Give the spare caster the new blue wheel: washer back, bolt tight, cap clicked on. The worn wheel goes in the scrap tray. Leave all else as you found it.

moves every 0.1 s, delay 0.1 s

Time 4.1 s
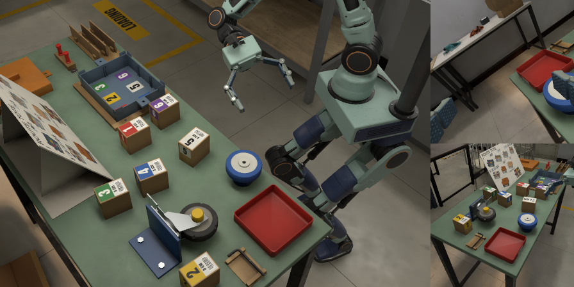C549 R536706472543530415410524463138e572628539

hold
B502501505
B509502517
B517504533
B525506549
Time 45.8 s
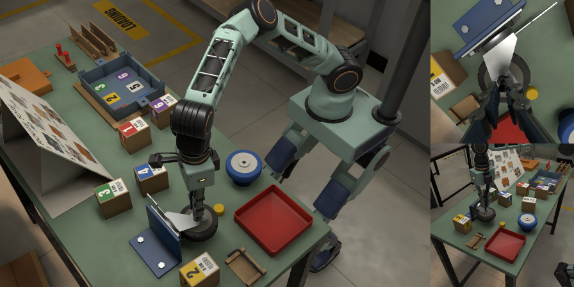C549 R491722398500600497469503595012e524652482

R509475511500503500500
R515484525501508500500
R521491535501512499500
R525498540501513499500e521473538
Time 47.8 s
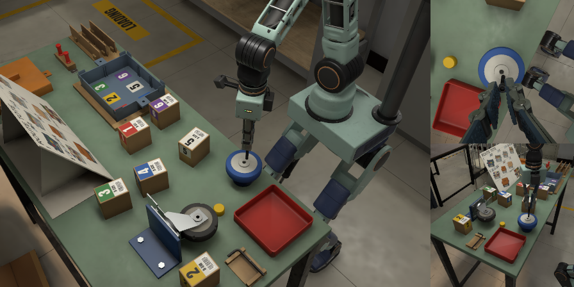C549 R522717443500600500522500598012e572620510

R497504501498500500500
R499505500
R499506500
R499506500
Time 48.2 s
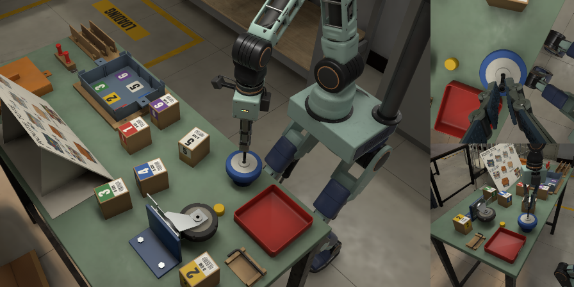C549 R521719444500600497522502597012e571620512

R500505500
R500505500
R500505500e500500497
R500506500e500500497
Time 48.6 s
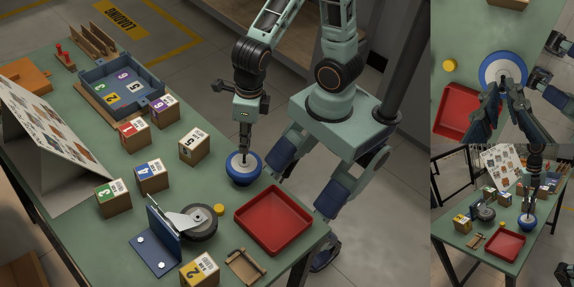C549 R521721444500600498522502597012e570621512

R500506500
R500506500
R500505500
R500505500
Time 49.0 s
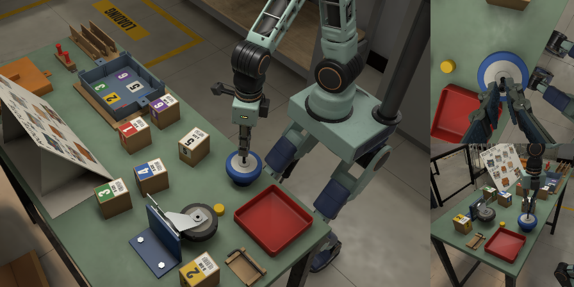C549 R521724444500600498522502597012e569621511

R500505500
hold
hold
R500499500500500500540
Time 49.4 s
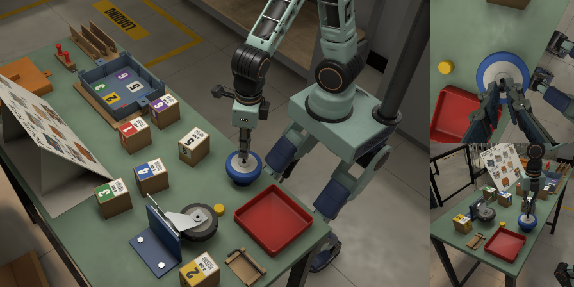C549 R521726444500600498522502597012e568621511

R500499500500500500540
R499498500500500500540
R499497499500500500540
R499491498500499501540
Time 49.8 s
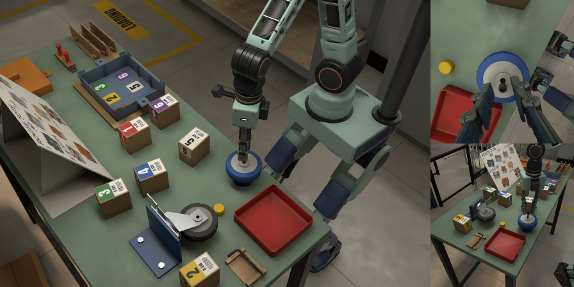C549 R521725444500600498522502597036e568621511

R496485494500497502540
R488490482500493505540e486503498
R480499469500488508539e471507494
R475504460499485511500e466510488
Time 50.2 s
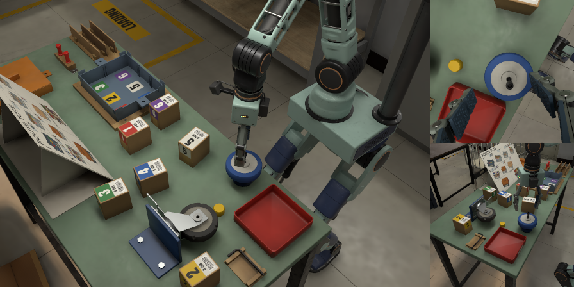C549 R518720440496600497517503599093e567621510

R473505456499484513500e467512483
R471505454499483514500
R470505453499482514500
R470505453499482514500
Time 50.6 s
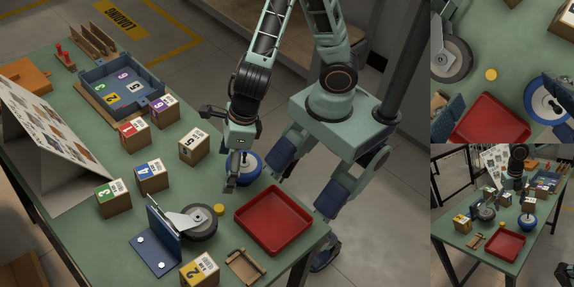C549 R506722422480598495492504600118e551627503

R471505455498483514500
R475504461498485512500
R482502472499489509500
R490501484499494506500
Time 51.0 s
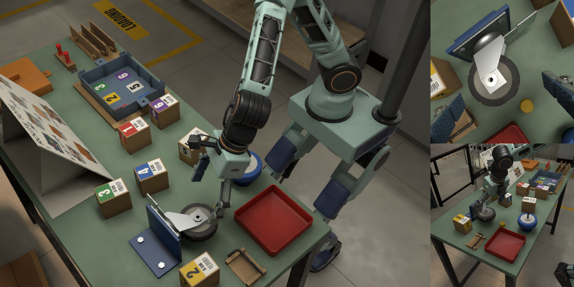C549 R494725403465593487467500594118e541633492

R496500494
R498499500499499501500
hold
R500500500
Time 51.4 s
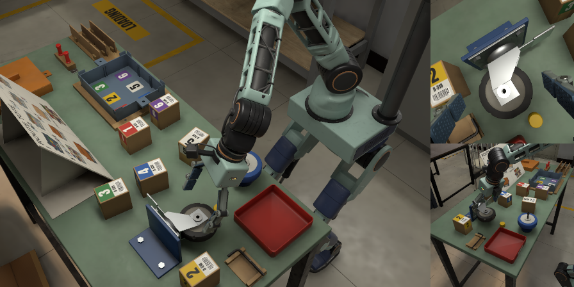C549 R491725398461591484462499592118e540635490

R501507500
R501517500
R500525500e491507496
R500528500e490509495
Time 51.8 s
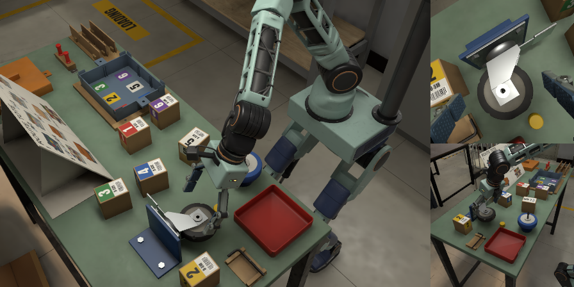C549 R491728399461591484462499592118e539635490

R500525500e492507495
R500518500e495505495
R500511500e497503497
Re499501499
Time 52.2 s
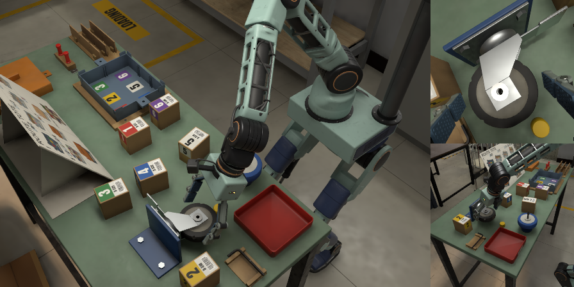C549 R491739398461591484462499592118e536638487

hold
hold
R500500500500500500467
hold
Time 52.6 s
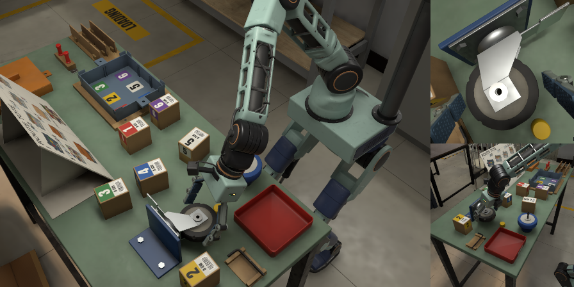C549 R491740399461591484461499592118e536639487

hold
hold
hold
hold
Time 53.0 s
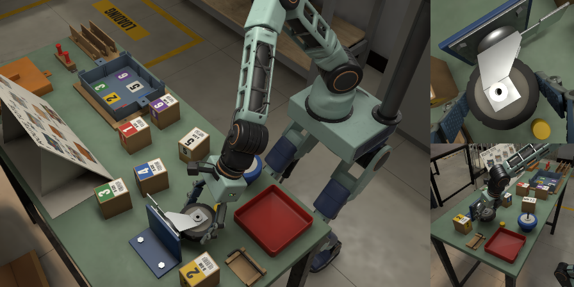C549 R491740399461591484462499592099e536639487

hold
R505500501
R513500502
R521500502
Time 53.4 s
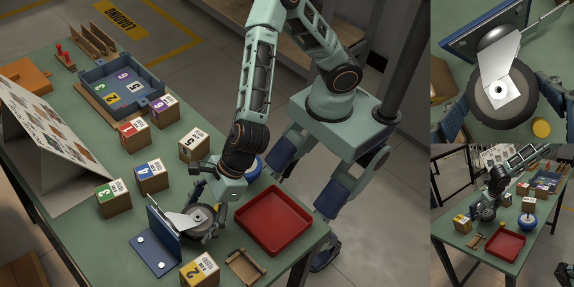C549 R492740399461590484462499592099e536638487

R526500503
R528500504
R528499504
R528499504
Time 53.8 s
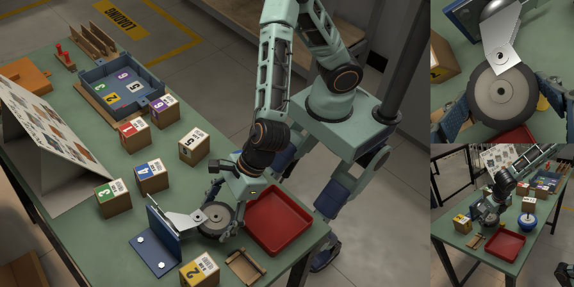C549 R503740400460590484462499592099e542634487

R530498504500499500500
R535498505500495500500e516490506
R541497509500490500500e521487513
R545496511500486500500
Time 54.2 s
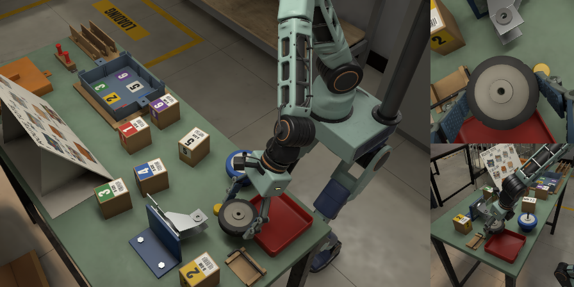C549 R518740402461590482457500590099e549630488

R548495512500484499500
R540495510501487499500
R528497507501490500500
R517499504501494499500
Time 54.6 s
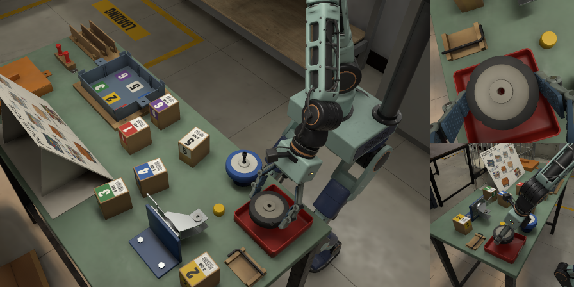C549 R537738407465590474439499579099e563623495

R507499501500497499500
hold
hold
hold
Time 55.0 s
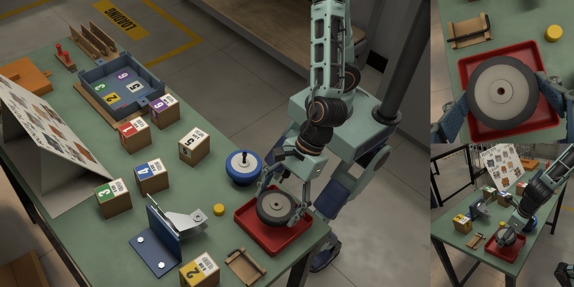C549 R539738407467590473436500576099e566622497

hold
R499508500
R499518500
R500522499
R500521500
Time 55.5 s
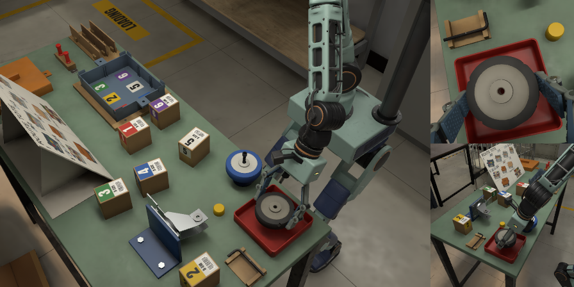C549 R539742407467590473436500577099e563623494

R500517500
R501512500
R501506501
hold
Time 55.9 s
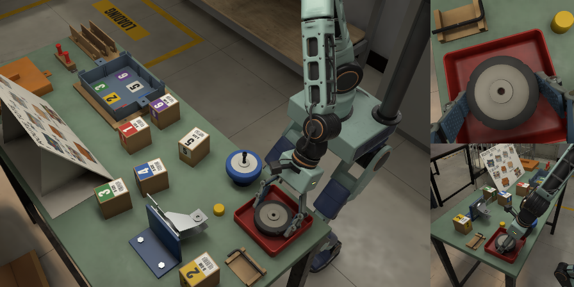C549 R539750407467590473436500577099e558625489

hold
hold
R500500500500501500510
R500500500500501500506
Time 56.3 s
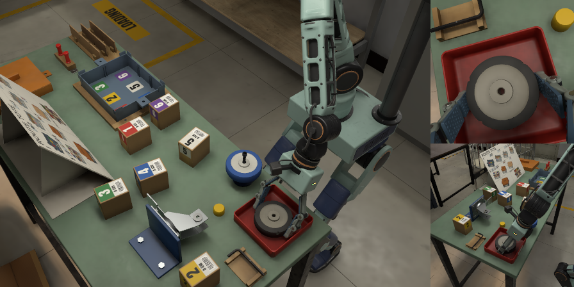C549 R539750407467590473436500577099e558626489

R500500500500500500500
hold
R500495500
R500486500
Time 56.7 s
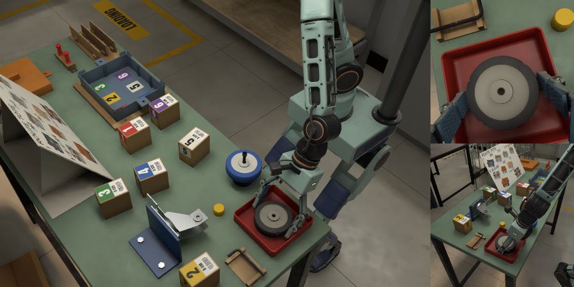C549 R539750407467590473436500577105e558626489

R499473500e515491517
R499460500e524489524
R499457502500502499500e534488523
R499464505500505498500e530491518
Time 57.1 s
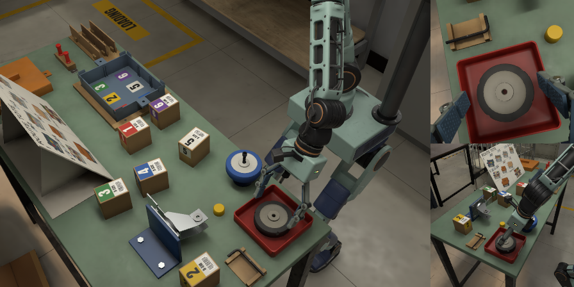C549 R539736407467590473436500577105e565622496

R497469506500507497500e507498519
R493475512500513494500e489502521
R489485520499521490500e486503519
R486490527498530486500e488503519
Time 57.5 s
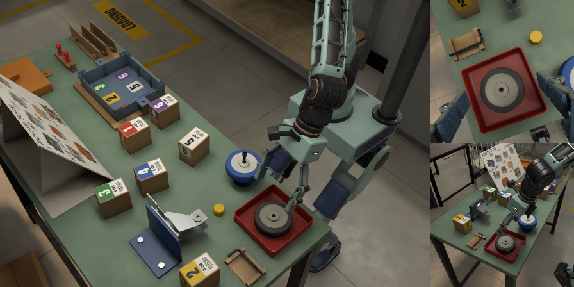C549 R537724412470593477450505586105e570620505

R483491533498536484500e489504520
R481491537499539484500e495503517
R481491538501542484500e502501510
R482492537503542486500e507498502
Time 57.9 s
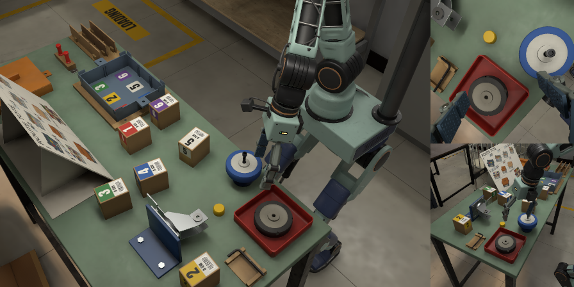C549 R530720426483598487505514599105e566622514

R483493533504538489500e509497496
R486493528504532491500e508497494
R489494523504525492500e506498493
R492496516503517495500e504499494
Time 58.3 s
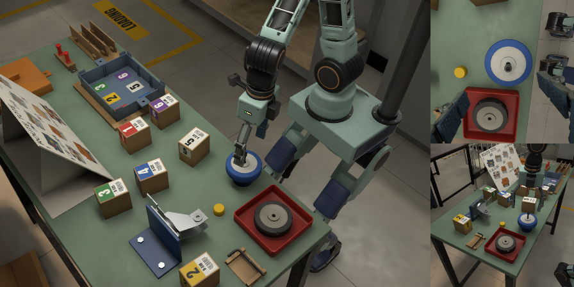C549 R523717440496600497556504583105e569621514

R495498510502511497500
R498499505501506499500
hold
hold
